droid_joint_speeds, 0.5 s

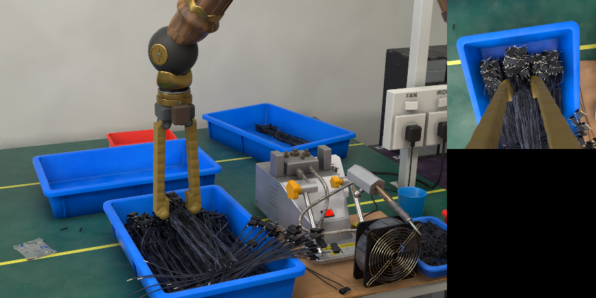R joints -39 22 118 0 39 37, 560 440 102, 0 0 -100, 5 -100 0, 42. Camera -637 766 642, 89 -32 -32, -34 -94 0

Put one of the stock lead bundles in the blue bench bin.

[0.00, 0.02, 0.01, 0.00, -0.03, 0.00, 0.76]
